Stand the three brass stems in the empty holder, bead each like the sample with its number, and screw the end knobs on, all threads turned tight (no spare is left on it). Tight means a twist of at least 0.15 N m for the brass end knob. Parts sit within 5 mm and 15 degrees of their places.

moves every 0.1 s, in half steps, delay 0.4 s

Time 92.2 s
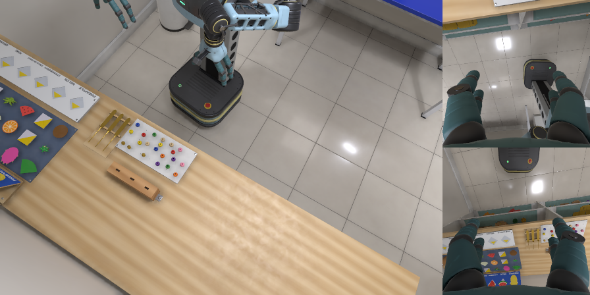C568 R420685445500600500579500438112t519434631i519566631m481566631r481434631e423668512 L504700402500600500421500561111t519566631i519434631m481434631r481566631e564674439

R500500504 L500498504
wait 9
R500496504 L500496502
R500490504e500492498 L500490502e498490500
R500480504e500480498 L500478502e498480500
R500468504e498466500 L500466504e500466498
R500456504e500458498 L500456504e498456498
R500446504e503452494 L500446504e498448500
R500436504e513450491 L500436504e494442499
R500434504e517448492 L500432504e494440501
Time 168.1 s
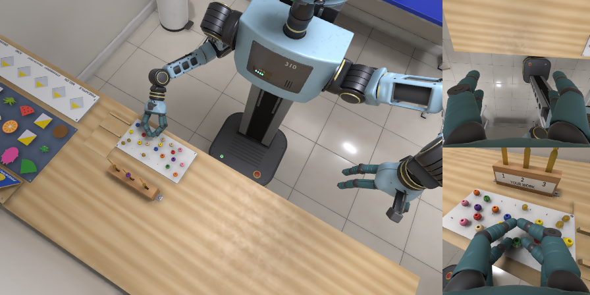C568 R447762368488554417401500514000t519494630i519508631m481515631r481486631e514734460 L597656287500600500411500546111t519566631i519434631m481434631r481566631e649631334

R495450493500504500500
R483424474500510500500i500496498
R467412454498520500500
R454408437498526500500
R447406428498530500500
R446404426500530500500
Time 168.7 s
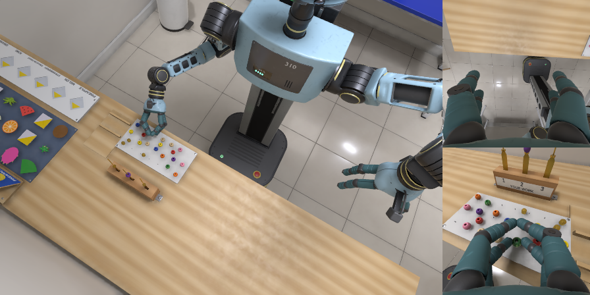C568 R446755366487554417401500516000t519494630i519508631m481515631r481486631e512734460 L597656287500600500411500546111t519566631i519434631m481434631r481566631e649631334

R446404426500532500500
R446404426500532502500i500497499
R446406426498530502500
R448416424498524502500
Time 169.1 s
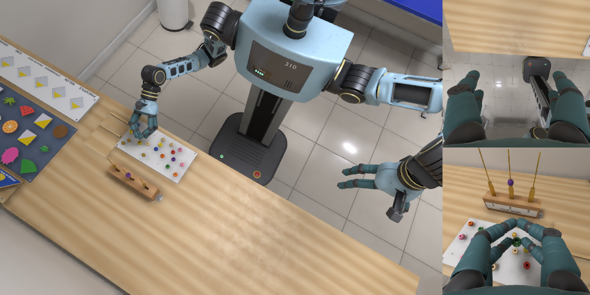C568 R438741356476554420404500529000t519494630i519507630m481515631r481486631e506738451 L597656287500600500411500546111t519566631i519434631m481434631r481566631e649631334

R452432426500518500500
R460454437500510500500
R471470453
R485488474
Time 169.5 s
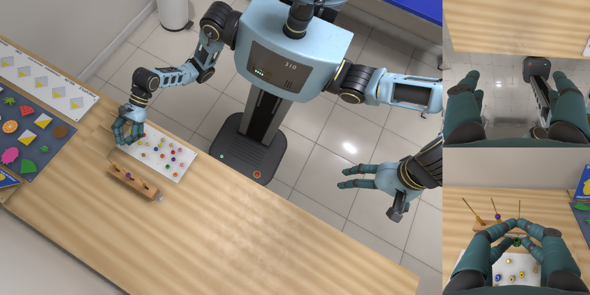C568 R428725343462554425411500546000t519494630i519508630m481515631r481486631e493740433 L597656287500600500411500546111t519566631i519434631m481434631r481566631e649631334

R493498489
R498504498
hold
R500504500
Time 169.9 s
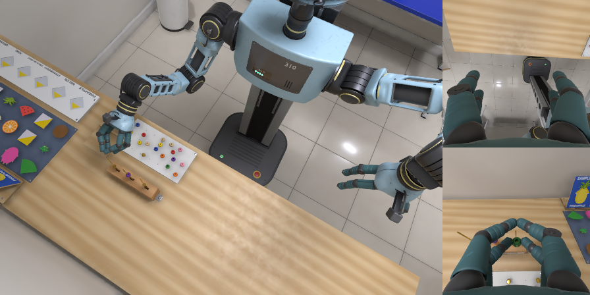C568 R422717332457555428414500551000t519494630i519508631m481515631r481486631e483737418 L596657287500600500411500546111t519566631i519434631m481434631r481566631e649631334

hold
hold
hold
R493500487
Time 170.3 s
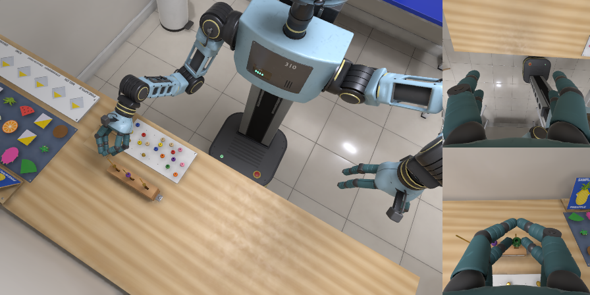C568 R421717331457554428414500551000t519494630i519508631m481515631r481486631e482736417 L597656287500600500411500546111t519566631i519434631m481434631r481566631e649631334

R487502474
R485504472
R490506481
R495510491
R498516498
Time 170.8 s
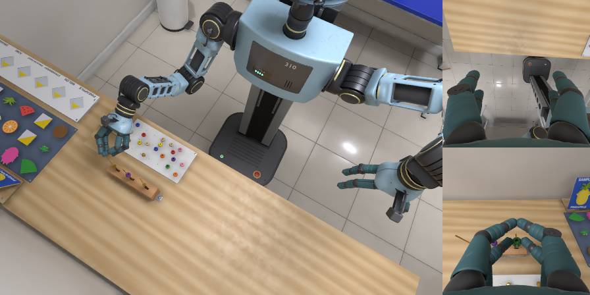C568 R420718330457554428414500551000t519494630i519508631m481515631r481486631e482736415 L597656287500600500411500546111t519566631i519434631m481434631r481566631e649631334

R500530502
R500546502
R500566502
R500580502
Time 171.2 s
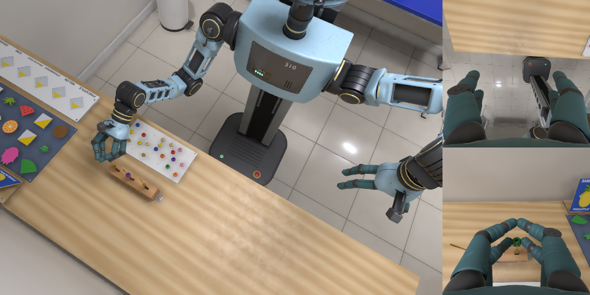C568 R419719326457554428414500551000t519494630i519508631m481515631r481486631e481735414 L596657287500600500411500546111t519566631i519434631m481434631r481566631e649631334

R500578504
R500562504
R500538504
hold
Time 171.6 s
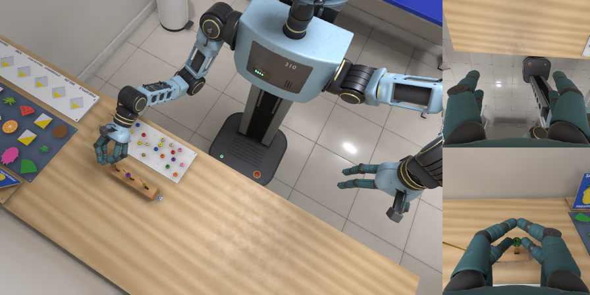C568 R419726326457554428414500551000t519494630i519508631m481515631r481486631e484737416 L597656287500600500411500546111t519566631i519434631m481434631r481566631e649631334

hold
hold
hold
R502498502t500501500i500497499m500496499r500504499
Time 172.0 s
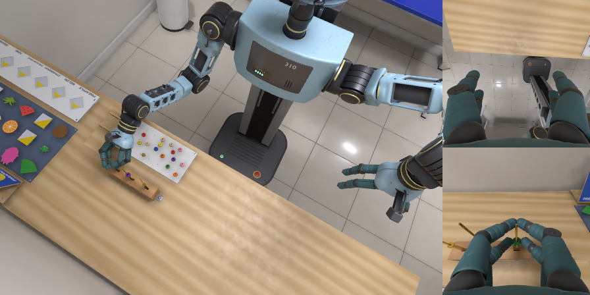C568 R418738326457554428414500551000t519494630i519508631m481515631r481486631e488739419 L597656287500600500411500546111t519566631i519434631m481434631r481566631e649631334

Rt500495501i500503500m500499500r500500499
R504498504t500489500i500509500m500502500r500496500
R505498509t500488500i500511500m500503500r500495500
R517498530t500491500m500504500r500495501
R534498556500498500500m500502500r500497500
R556506578504490498500m500501500r500499500e534510578
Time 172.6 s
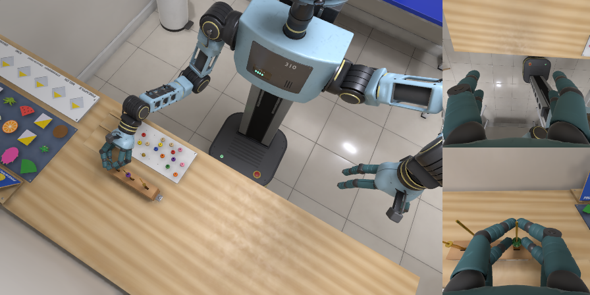C568 R419738326457554428414500551000t519492631i519509631m481516631r481485631e488739419 L597656287500600500411500546111t519566631i519434631m481434631r481566631e649631334

R575518589508482497500e536506596
R589532590513472493500
R595540587515466492500
R597544585517464492500
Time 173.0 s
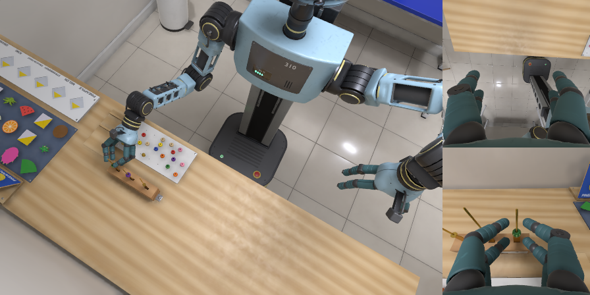C568 R424738334458554427413500550021t519481631i519519631m481519631r481481631e492740426 L597656287500600500411500546111t519566631i519434631m481434631r481566631e649631334

R598544583517464494500
R592548578517466494500
R583550571517468496500
R559554551512476497500
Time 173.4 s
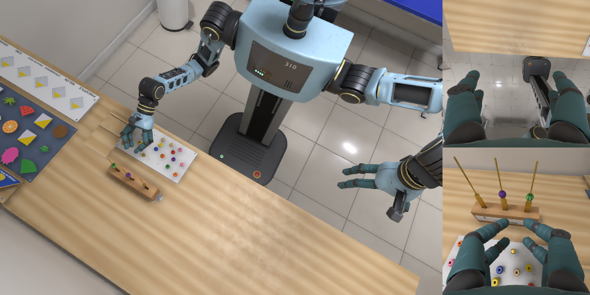C568 R439745349473562426406500534021t519481631i519519631m481519631r481481631e499740445 L597656287500600500411500546111t519566631i519434631m481434631r481566631e649631334

R533554530
R513540511
R504524504
R502510502
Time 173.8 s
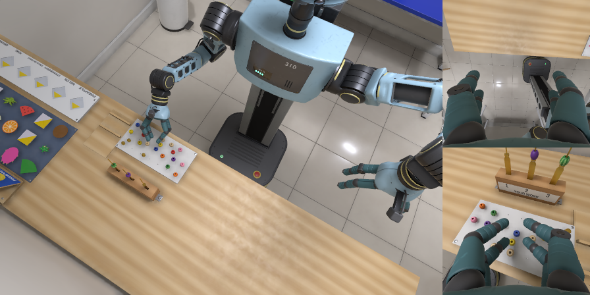C568 R453752360486568428402499518021t519481631i519519631m481519631r481481631e504736456 L597656287500600500411500546111t519566631i519434631m481434631r481566631e649631334

R502506502
hold
hold
hold
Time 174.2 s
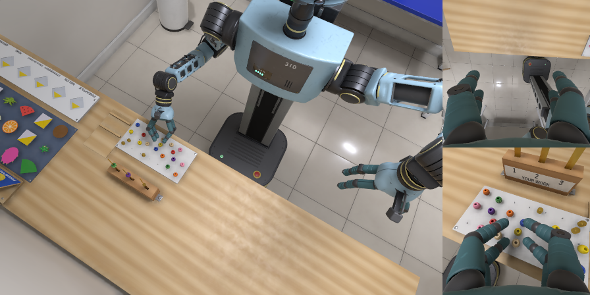C568 R456759362489570429401500514021t519481631i519519631m481519631r481481631e508734461 L597657287500600500411500546111t519566631i519434631m481434631r481566631e649631334

R502506504488498501500
R501512508478498502500
R503518512470498503500
R501518512469500505500
R501518508477502504500
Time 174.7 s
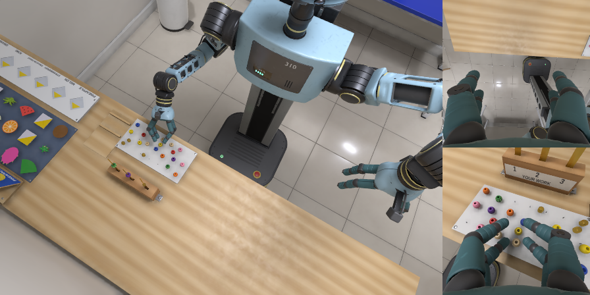C568 R456759362489570429401500514021t519481631i519519631m481519631r481481631e508734461 L597656287500600500411500546111t519566631i519434631m481434631r481566631e649631334

R500516504
R500512500
hold
hold
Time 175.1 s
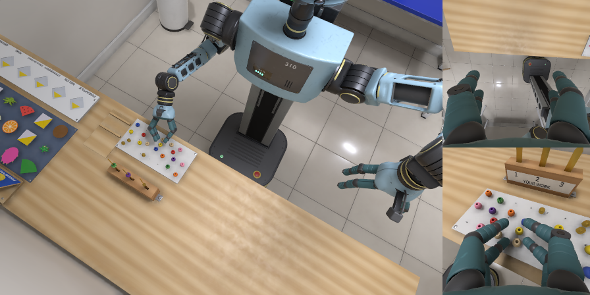C568 R456761363490558420401500513021t519481631i519519631m481519631r481481631e513731464 L597656287500600500411500546111t519566631i519434631m481434631r481566631e649631334

hold
Rt500505500i500496500m500495500r500505500
hold
Rt500505500m500495500
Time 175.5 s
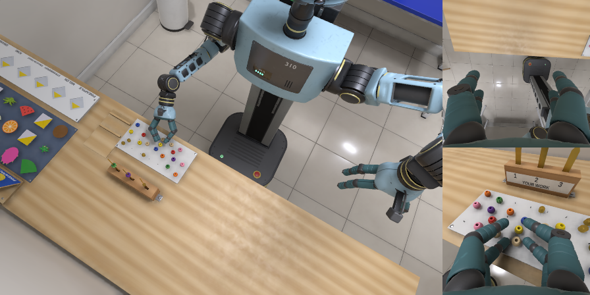C568 R456763363488554417401500514021t519481631i519519631m481519631r481481631e514731465 L597656287500600500411500546111t519566631i519434631m481434631r481566631e649631334

Rt500505500i500496501m500494500r500505500
Rt500505500i500496501m500494500r500505500
Rt500505500i500496500m500499499r500499500
R500500500t500505500i500495500r500499500
Rt500505500i500494500
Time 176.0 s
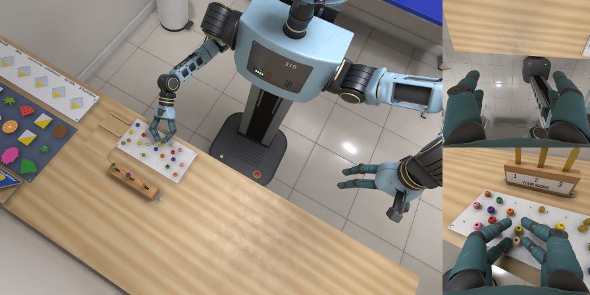C568 R456763363488554417401500514012t519487631i519515631m481516632r481485631e514731465 L597656287500600500411500546111t519566631i519434631m481434631r481566631e649631334

Rt500504500
R500500502t500503500i500495500
Rt500502499i500496498m500496499r500505498
Rt500506497i500490495m500489497r500511496
